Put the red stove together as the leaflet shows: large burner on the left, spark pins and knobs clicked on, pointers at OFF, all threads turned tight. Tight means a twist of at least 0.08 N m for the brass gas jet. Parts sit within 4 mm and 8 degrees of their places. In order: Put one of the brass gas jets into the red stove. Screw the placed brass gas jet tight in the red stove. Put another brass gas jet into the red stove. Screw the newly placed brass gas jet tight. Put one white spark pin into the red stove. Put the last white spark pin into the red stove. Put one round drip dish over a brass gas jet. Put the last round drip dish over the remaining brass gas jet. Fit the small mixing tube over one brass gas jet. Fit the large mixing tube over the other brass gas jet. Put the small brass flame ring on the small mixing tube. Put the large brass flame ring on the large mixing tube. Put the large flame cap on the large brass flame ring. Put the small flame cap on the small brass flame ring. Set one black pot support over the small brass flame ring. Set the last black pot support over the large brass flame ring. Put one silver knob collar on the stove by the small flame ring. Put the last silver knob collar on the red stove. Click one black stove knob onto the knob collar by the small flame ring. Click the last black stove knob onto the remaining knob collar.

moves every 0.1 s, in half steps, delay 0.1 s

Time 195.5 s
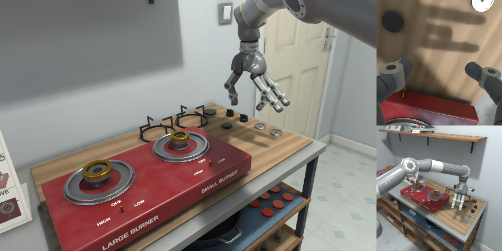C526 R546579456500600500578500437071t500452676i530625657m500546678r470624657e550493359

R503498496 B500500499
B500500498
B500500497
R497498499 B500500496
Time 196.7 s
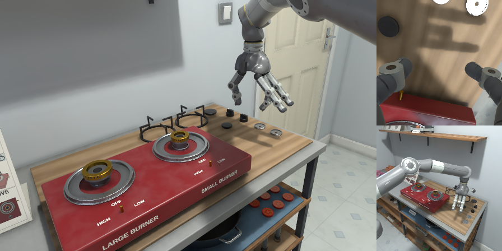C526 R549579457500600500577500436071t500452676i530625657m500546678r470624657e551492359

R475500494500496500500 B500500489
R471500494500496500500 B500500488
R469500491500496500500 B500500487
R469500492500496500500 B500500486
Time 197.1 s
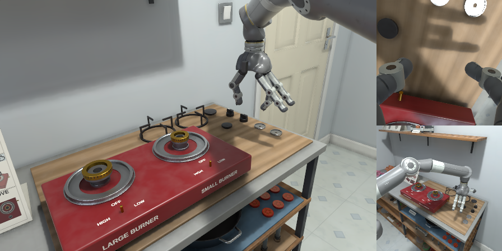C526 R550579457500600500577500436071t500452676i530625657m500546678r470624657e552492359

R467500490500494500500 B500500486
R464500490498494501500 B500500485
R462500490500494500500 B500500485
R461500490500494500500 B500500484
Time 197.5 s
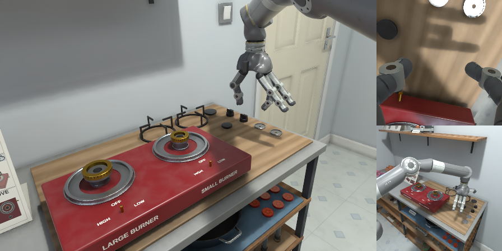C526 R551579457500600500576500435071t500452676i530625657m500546678r470624657e553492360

R457500489500494500500 B500500483
R459500488500494500500 B500500482
R458500487500494500500 B500500482
R455500487500494500500 B500500481
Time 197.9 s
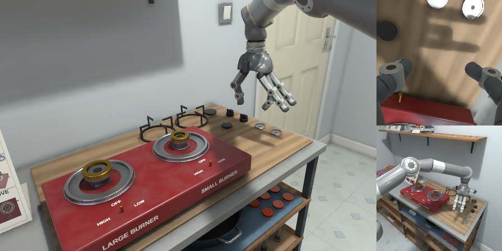C526 R552579457500600500576500435071t500452676i530625657m500546678r470624657e553491360

R452500488500492500500 B500500481
R449498488500492500500 B500500480
R449498486500492500500 B500500480
R447500485500492500500 B500500479
